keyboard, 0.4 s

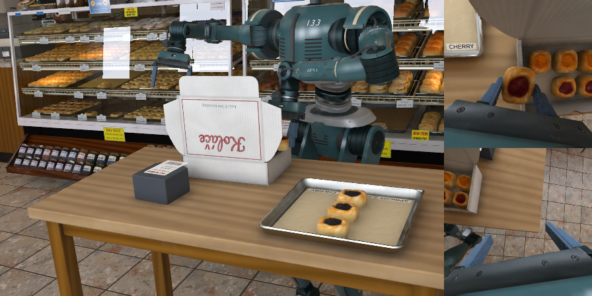R -214 322 1845, -24 90 -36, -97 -20 14, 110. L 147 454 1492, -18 97 -19, -73 0 68, 58. Base. Camera 559, -2 29 96, 100 8 0

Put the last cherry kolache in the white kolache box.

L> a37 f1 w52 q13 x1
